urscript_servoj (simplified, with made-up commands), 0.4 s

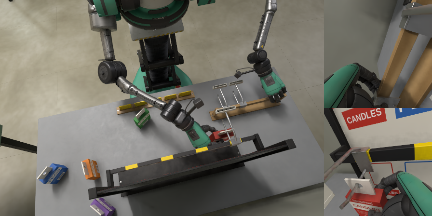R joints 63 10 -46 72 48 -46 57, 670 107 907, 1 78 -63, 100 0 1, 23, tips 16 27 124, 24 64 125, 6 64 125, -10 43 56, -22 42 51. L joints 36 84 -51 114 3 -49 54, 536 459 813, 30 56 -78, -95 16 -26, 18, tips 15 -24 125, 24 -57 126, 6 -57 126, -10 -40 66, -21 -39 59. Torso joints 196. Base. Camera 792 -118 1605, -38 6 -92, 22 98 -3
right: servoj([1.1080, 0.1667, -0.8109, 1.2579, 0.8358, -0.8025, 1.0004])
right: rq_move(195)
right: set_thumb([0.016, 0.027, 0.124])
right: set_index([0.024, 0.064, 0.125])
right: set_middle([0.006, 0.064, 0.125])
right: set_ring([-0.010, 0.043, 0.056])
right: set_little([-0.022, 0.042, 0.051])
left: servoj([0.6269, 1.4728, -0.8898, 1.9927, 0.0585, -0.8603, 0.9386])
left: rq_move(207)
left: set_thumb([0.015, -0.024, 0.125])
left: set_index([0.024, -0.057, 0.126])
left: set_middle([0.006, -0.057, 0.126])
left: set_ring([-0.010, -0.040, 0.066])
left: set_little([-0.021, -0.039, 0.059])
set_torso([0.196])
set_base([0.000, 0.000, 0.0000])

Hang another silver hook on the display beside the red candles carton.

right: servoj([1.1029, 0.1703, -0.8111, 1.2677, 0.8315, -0.8034, 1.0057])
right: rq_move(186)
right: set_thumb([0.016, 0.025, 0.125])
right: set_index([0.024, 0.067, 0.125])
right: set_middle([0.006, 0.067, 0.125])
left: servoj([0.6268, 1.4759, -0.8898, 1.9961, 0.0603, -0.8616, 0.9393])
left: rq_move(255)
left: set_thumb([0.016, -0.044, 0.119])
left: set_index([0.022, -0.049, 0.123])
left: set_middle([0.005, -0.050, 0.122])
left: set_ring([-0.010, -0.040, 0.061])
left: set_little([-0.021, -0.039, 0.056])
set_base([0.000, 0.000, -0.0001])
